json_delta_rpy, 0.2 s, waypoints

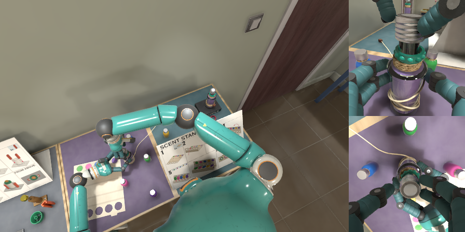R 481 163 160, 0 0 -100, -87 50 0, 35, tips 0 -26 145, 12 25 147, -12 26 147. L 477 172 83, 4 -97 -25, -100 -4 1, 43, tips 0 29 145, 12 -31 146, -12 -29 147. Base. Camera 81 98 1022, 42 -24 -87, -54 -84 -3

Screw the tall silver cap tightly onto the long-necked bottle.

{"right": {"position": {"x": 0.3, "y": 1.6, "z": 0.4}, "rotation": {"roll": 0.0, "pitch": 0.0, "yaw": 26.8}, "grip": 0.27, "thumb": {"thumb_x": 0.0, "thumb_y": 0.6, "thumb_z": 0.0}, "index": {"index_x": 0.0, "index_y": -0.4, "index_z": -0.1}, "middle": {"middle_x": 0.0, "middle_y": -0.4, "middle_z": -0.5}}, "left": {"position": {"x": -0.1, "y": -0.1, "z": 0.1}, "rotation": {"roll": 0.0, "pitch": 0.1, "yaw": 0.0}, "grip": 0.22, "thumb": {"thumb_x": 0.0, "thumb_y": -31.0, "thumb_z": -13.0}, "index": {"index_x": 0.0, "index_y": 25.2, "index_z": -7.8}, "middle": {"middle_x": 0.0, "middle_y": 26.2, "middle_z": -8.7}}, "base": {"forward": 0.0, "left": -0.2, "turn_left": 0.0}}
